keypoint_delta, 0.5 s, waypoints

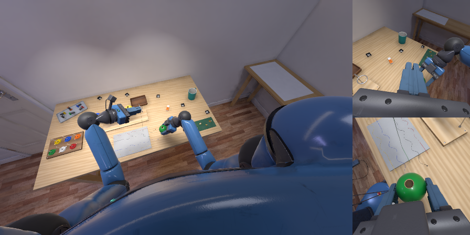R -88 753 368, -62 79 4, 6 0 100, 59. L -206 520 369, 66 47 58, 66 0 -75, 2. Base. Camera 1704, 0 85 53, 100 0 0

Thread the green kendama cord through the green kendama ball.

R496506501491492509489493489 L501484500496501504502501497 B500500500
